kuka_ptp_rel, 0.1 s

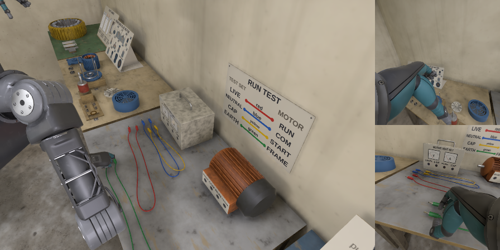R joints -32 35 -45 128 -46 -74 122, 251 -155 26, 33 26 -91, 64 -76 1, 15, tips 17 26 106, 17 67 108, 6 43 74, -10 41 66. L joints 53 46 -5 104 67 -90 33, 574 317 561, 20 -47 -86, -98 -2 -22, 96, tips 15 12 123, 21 -106 124, 4 -106 125, -13 -107 122. Torso joints 449. Base. Camera -310 -702 840, 73 20 -65, 26 -96 0

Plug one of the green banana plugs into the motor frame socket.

R: PTP_REL {A1 0.38, A2 0.01, A3 0.06, A4 -1.17, A5 0.10, A6 1.21, A7 0.21}
R: GRIP(16.1)
R: SET_thumb({thumb_x 0.4, thumb_y 1.9, thumb_z 0.4})
R: SET_index({index_x -0.5, index_y 0.0, index_z 1.2})
R: SET_middle({middle_x 0.0, middle_y 1.0, middle_z 0.5})
